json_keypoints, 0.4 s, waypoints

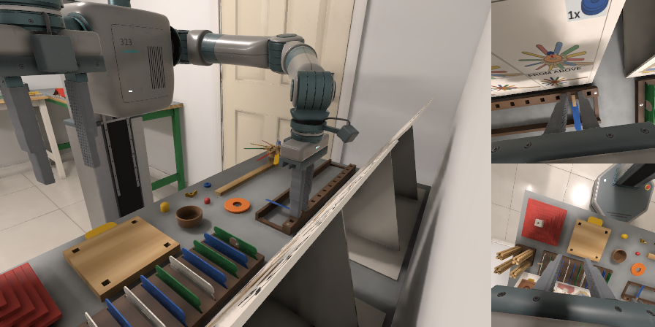R 443 -421 213, 0 0 -100, 0 100 0, 50. L 670 -85 36, 0 1 -100, -16 -99 -1, 23. Base. Camera 809 -586 356, -45 81 -39, 87 49 2
{"right": {"points": [442.9, -420.6, 333.0, 443.2, -455.4, 213.0, 443.2, -385.7, 213.0]}, "left": {"points": [670.4, -85.5, 156.2, 666.9, -106.0, 36.1, 673.6, -63.7, 36.3]}, "base": [0.0, 0.0, 0.000]}

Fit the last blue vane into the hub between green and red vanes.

{"right": {"points": [443.3, -420.6, 333.0, 443.2, -455.4, 213.0, 443.2, -385.6, 213.0]}, "left": {"points": [670.4, -85.4, 156.0, 668.6, -94.6, 35.9, 671.7, -74.8, 36.0]}, "base": [-0.2, -0.3, 0.000]}
